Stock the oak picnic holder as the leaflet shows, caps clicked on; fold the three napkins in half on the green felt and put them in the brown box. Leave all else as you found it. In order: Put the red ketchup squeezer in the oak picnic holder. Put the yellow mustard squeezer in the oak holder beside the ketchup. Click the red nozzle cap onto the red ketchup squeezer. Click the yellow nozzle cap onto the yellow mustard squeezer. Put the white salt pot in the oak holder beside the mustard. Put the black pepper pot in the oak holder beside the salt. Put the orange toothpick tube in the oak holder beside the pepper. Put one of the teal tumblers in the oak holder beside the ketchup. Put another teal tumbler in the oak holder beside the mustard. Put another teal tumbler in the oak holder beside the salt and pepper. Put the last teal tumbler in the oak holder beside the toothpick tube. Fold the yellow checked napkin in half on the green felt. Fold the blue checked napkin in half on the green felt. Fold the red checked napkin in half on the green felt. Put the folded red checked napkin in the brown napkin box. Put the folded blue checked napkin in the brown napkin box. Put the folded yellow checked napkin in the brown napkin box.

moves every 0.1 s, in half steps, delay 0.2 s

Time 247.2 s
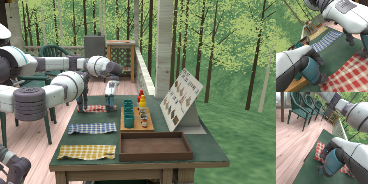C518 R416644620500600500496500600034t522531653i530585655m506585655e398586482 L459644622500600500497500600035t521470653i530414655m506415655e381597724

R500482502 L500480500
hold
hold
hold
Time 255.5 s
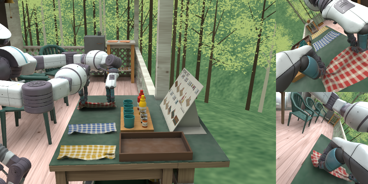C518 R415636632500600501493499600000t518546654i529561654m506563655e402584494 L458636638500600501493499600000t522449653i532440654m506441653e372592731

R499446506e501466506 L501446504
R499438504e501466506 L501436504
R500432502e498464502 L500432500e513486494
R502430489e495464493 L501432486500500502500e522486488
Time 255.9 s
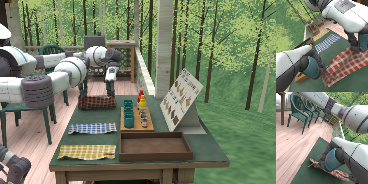C518 R415624633501600501493499600000t518546654i529561654m506563655e402577495 L458624639500600501493499600000t522449653i532440654m506441653e373590730

R504432475e492470481 L503436471
R504450455500500502500e487478460 L504450453
R507466438 L505464438
R506480430 L505480428
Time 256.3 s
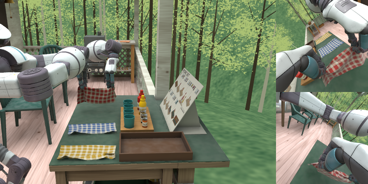C518 R415611628500600501493499600000t518546654i529561654m506563655e401570491 L459610633499600501493499600000t522449653i532440654m506441653e379588727

R503492426 L506492424
R505496426e476508437 L507496426
R507496426e472504438 L505498426e544504464
R507496426e470506438 L505496426e544500462
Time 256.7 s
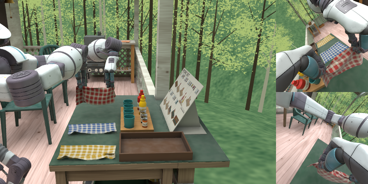C518 R416608613500600501493499600000t518546654i529561654m506563655e396571477 L460608617499600501493499600000t522449653i532440654m506441653e390590719

R505496426e471508440 L505494426e542500460
R505498426e470512445 L503498426e543504458
R505496426e468512445 L505498426e543502456
R505498426e465508443 L505496426
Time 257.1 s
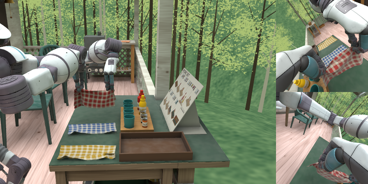C518 R418607597500600502493498600000t518546654i529561654m506563655e389573464 L461607601499600501493498600000t522449653i532440654m506441653e399590710

R505496426e464504446 L505496426
R505496428 L504496424
R505496426 L505496426500500498500
R507498426 L505496426
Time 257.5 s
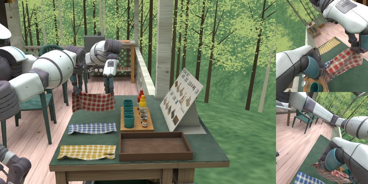C518 R419606581500600502493498600000t518546654i529561654m506563655e382575452 L462606585499600501493499600000t522449653i532440654m506441653e409590699

R505496426e461506454 L505496426
R505496426e459502455 L505496426
R505496426e460504457 L505498426e531492446
R505498428e460506460 L505498426e529490448
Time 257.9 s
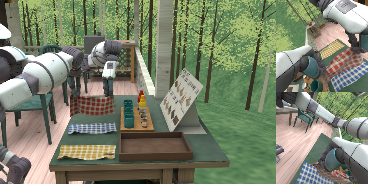C518 R420605564500600502493498600000t518546654i529560654m506563655e373577442 L463605569499600501493499600000t522449653i532440654m506441653e417590687

R506496432e463506464 L506496430
R505496436e463506466 L505498436
R506496444e469500473 L504496444
R504498453 L502496453
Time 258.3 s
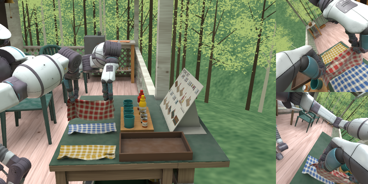C518 R421604549500600502493498600000t518546654i529560654m506563655e364579434 L465605554499600501493498600000t522449653i532440654m506441653e423588675

R501500461 L503498459
R502500467 L502498467
R503500473 L501500473
R501498482 L501500484
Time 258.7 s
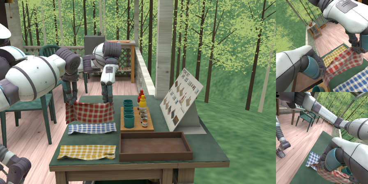C518 R422604540500600501493499600000t518546654i529560654m506563655e359580430 L465604544499600501493499600000t522449653i532440654m506441653e426588667

R500498490 L500500490
R501498496 L501498496
hold
R500500500
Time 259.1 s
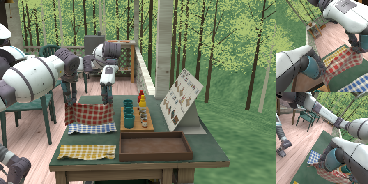C518 R422604537500600501493499600000t518546654i529560654m506563655e358580429 L465604542499600501493499600000t522449653i532440654m506441653e427588664

hold
hold
hold
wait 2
B505498500
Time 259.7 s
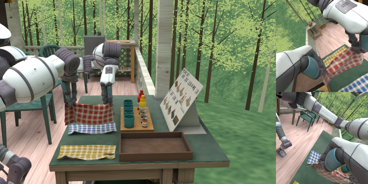C518 R422604537500600501493499600000t518546654i529560654m506563655e358580429 L465604542499600501493499600000t522449653i532440654m506441653e427588664

B517492500
B532486500
B543481499
B548479499
B546480499
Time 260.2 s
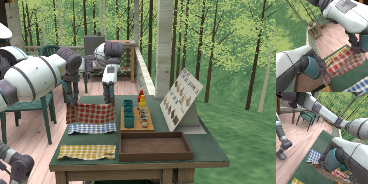C518 R429603532500600501493499600000t518546654i529560654m506563655e368580421 L472603536500600501493499600000t522449653i532440654m506441653e437588657

B538483500
B525489500
hold
R493496505500500498500
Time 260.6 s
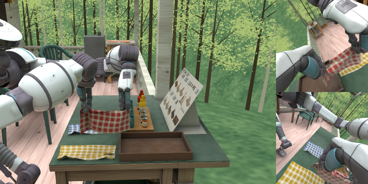C518 R446604518499600501493499600000t518546654i529560654m506563655e382580409 L489604522499600501493499600000t522449653i532440654m506441653e451587645

hold
hold
hold
hold
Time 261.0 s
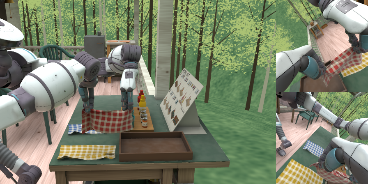C518 R445603518500600501493499600000t518546654i529560654m506563655e382580409 L489603522499600501493499600000t522449653i532440654m506441653e451587645

R502500500
hold
hold
hold
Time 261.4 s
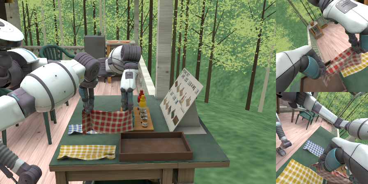C518 R446604518500600501493499600000t518546654i529560654m506563655e382580409 L490604522499600501493499600000t522449653i532440654m506441653e451588645

hold
hold
hold
hold
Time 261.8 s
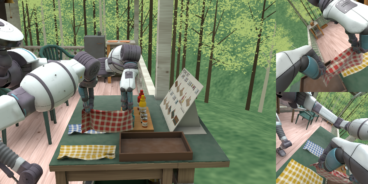C518 R446604518500600501493499600000t518546654i529560654m506563655e382580409 L490604522499600501493499600000t522449653i532440654m506441653e451588645

hold
hold
hold
hold
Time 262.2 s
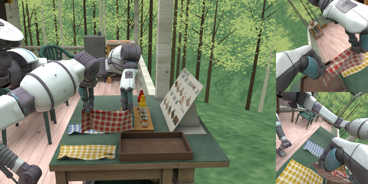C518 R446604518500600501493499600000t518546654i529560654m506563655e382580409 L489604522499600501493499600000t522449653i532440654m506441653e451588645

hold
R504500501 L504500501
R511500502 L511500502
R517500503 L517500503
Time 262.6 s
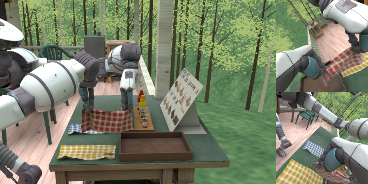C518 R446604518500600501493499600000t518546654i529560654m506563655e382580409 L490604522499600501493499600000t522449653i532440654m506441653e451588645

R523500504 L523500504
R532500506 L532500506
R540502509 L540502507
R548502509 L548502509
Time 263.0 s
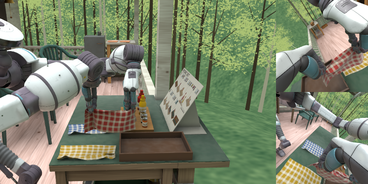C518 R451604519500600501493499600000t518546654i529560654m506563655e386581412 L495604523499600501493499600000t522449653i532440654m506441653e452588644

R553502511e534494530 L552500509
R557500512e532490529 L557500510
R559500512e534492532 L559500512
R559502512 L559502512
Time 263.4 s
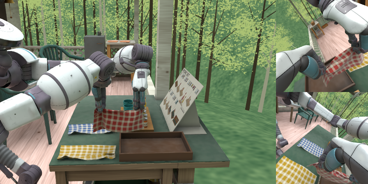C518 R462604521500600501493498600000t518546654i529560654m506563655e393580418 L506604525499600501493499600000t522449653i532440654m506441653e453587640

R561502511 L561500511e506488477
R559502512 L561500511e506488475
R559500512 L559498512e507488472
R559500512 L559500512e507488470
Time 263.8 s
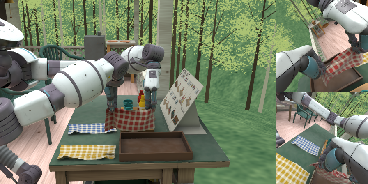C518 R476604524499600501493498600000t518546654i529560654m506563655e400579426 L519604527499600501493499600000t522449653i532440654m506441653e454586634

R559502512 L561500511
R559502514 L561502511
R559508514 L557508512
R551518511e528498540 L551518511
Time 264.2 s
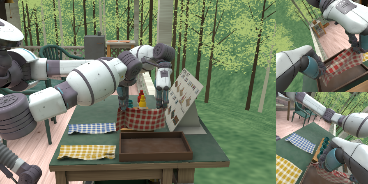C518 R488604526499600502493498600000t518546654i529560654m506563655e408579436 L532604530498600501493499600000t522449653i532440654m506441653e456583626

R542530509 L542528509
R525534506 L525534506
R513538506 L513536502
R507532503 L507532503
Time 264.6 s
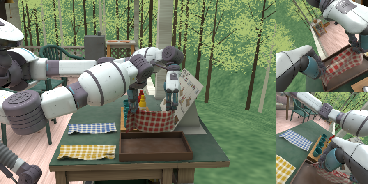C518 R497610528499600502493498600000t518546654i529560654m506563655e413581443 L541610532499600501493499600000t522449653i532440654m506441653e457584620

R502526502 L503526504
R500518500 L502518502
R500512500 L502512502
hold
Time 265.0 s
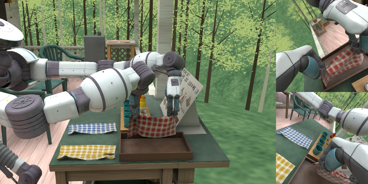C518 R498616529500600501493499600000t518546654i529560654m506563655e413584443 L542616533499600501493499600000t522449653i532440654m506441653e456587621

hold
hold
hold
hold
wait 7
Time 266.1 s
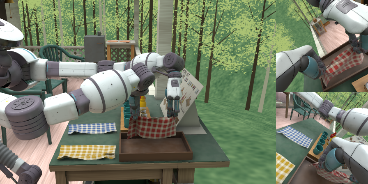C518 R499616529500600501493499600000t518546654i529560654m506563655e413584443 L542616533499600501493499600000t522449653i532440654m506441653e456587621

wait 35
R502504500 L500504498
R502508500 L500508498
R500516498e497500494 L500516500
R499522496 L500522500e499506506
R500524490 L499528496
R501526484 L500526490
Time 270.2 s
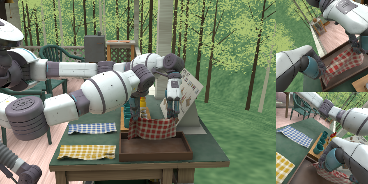C518 R499619528500600501493499600000t518546654i529560654m506563655e412585442 L542619532499600501493499600000t522449653i532440654m506441653e456589621

R502526477 L501528482
R502524475 L502524477
R502524475 L502524475
R502522475 L502524477
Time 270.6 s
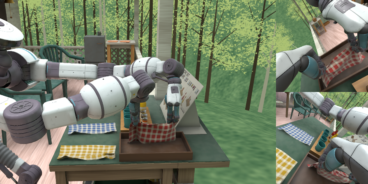C518 R499624525500600501493499600000t518546654i529560654m506563655e411588440 L542625530499600501493499600000t522449653i532440654m506441653e456591619

R502522475 L502524475
R502524475 L501522473
R502524475 L502522475
R502524475 L502522475
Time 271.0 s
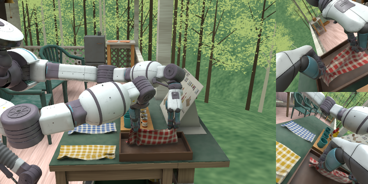C518 R499629519500600501493499600000t518546654i529560654m506563655e409591438 L543630524499600501493499600000t522449653i532440654m506441653e457594614

R500522478 L502522475
R500524478e492506489 L502522475
R502524475e492504489 L502524475
R502526475 L502524475
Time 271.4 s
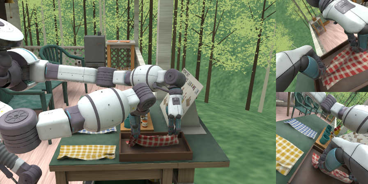C518 R500634514500600502493498600000t518546654i529560654m506563655e408594436 L543635519499600501493499600000t522449653i532440654m506441653e457595609

R500526478 L502524475
R500526480 L502524475
R502524477 L502524475
R502524477 L502522477e500498478
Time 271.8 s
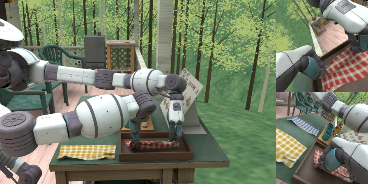C518 R500640509500600502493498600000t518546654i529560654m506563655e406596434 L543640513499600501493499600000t522449653i532440654m506441653e456597603

R501522482 L500520480
R500520488 L502516487
R501514494 L501514494
R501508496 L502508498
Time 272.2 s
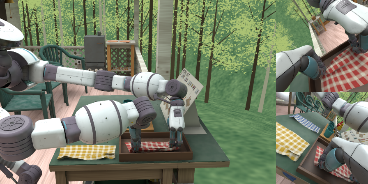C518 R500645505500600502493498600000t518546654i529560654m506563655e405599433 L544645509499600501493499600000t522449653i532440654m506441653e456598599

R500504498 L500504498
L500502498
hold
hold
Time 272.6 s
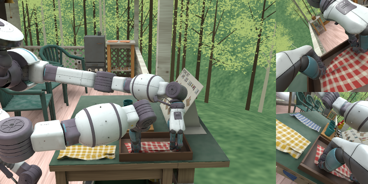C518 R500646504500600501493499600000t518546654i529560654m506563655e405599433 L544646508499600501493499600000t522449653i532440654m506441653e456598598

Lt503474488
Rt506524491i500491496m500495496 L500500498t502482492i497511495m500501498
Rt504506497i500505500m500507499 L499500496t500500498i498495499m500490500
Rt503494499i500516501m500513500 L501500496t500512501i499485501m500483502
R502500498t503492499i500519500m500515500 L501500496t501514502i500484501m500484502
